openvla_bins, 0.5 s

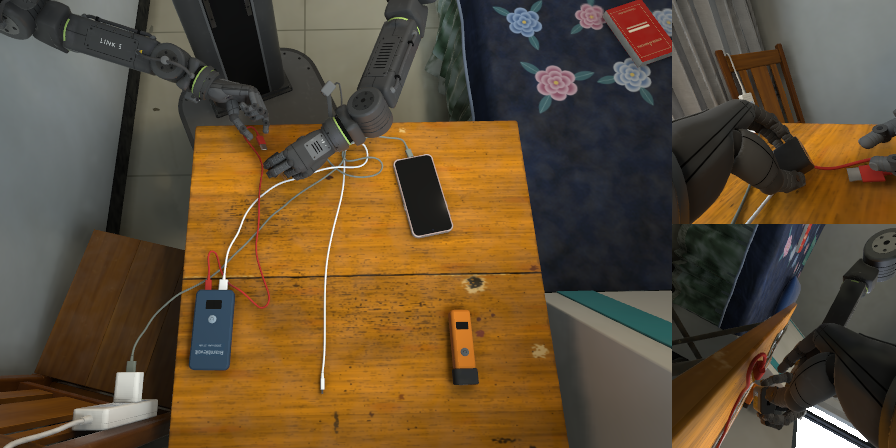R -155 -182 982, 40 92 0, 91 -40 14, 11, tips 12 23 105, 13 55 105, 6 37 62, -8 34 55, -18 33 50. L -113 -113 949, -67 26 70, 52 -51 69, 31, tips 11 -13 105, 20 -57 106, 5 -57 106, -9 -36 47, -18 -35 43. Base. Camera 1551, 0 -34 -94

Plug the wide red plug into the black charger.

129 132 140 127 129 131 34 128 128 128 128 128 128 128 128 128 128 128 128 128 128 128 128 128 128 128 128 128 49 129 128 127 128 128 128 128 128 128 128 128 128 128 128 128 128 128 128
